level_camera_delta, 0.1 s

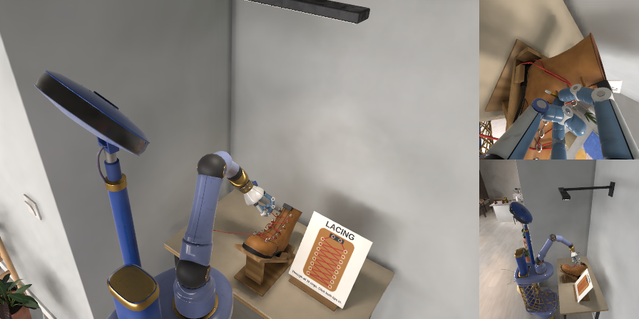R 153 1146 1235, 64 75 -18, 61 -63 -48, 13, tips 0 27 98, 9 3 134, -7 3 132. Base. Camera 2174, 1 57 82, 100 -2 0

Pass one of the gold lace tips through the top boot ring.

R500492497516498512487i497500499m504499497
